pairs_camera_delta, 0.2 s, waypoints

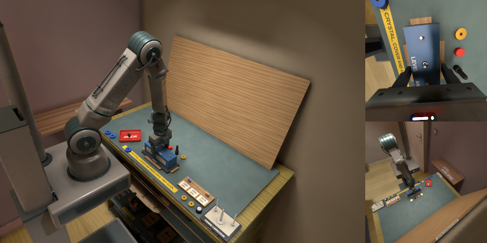R -114 154 1235, -6 83 56, 71 -35 60, 74. Base. Camera 1700, 7 -83 -56

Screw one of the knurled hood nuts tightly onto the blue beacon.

position x=+1 y=-16 z=-12 | base forward=+0 left=+0 turn_left=+0.0
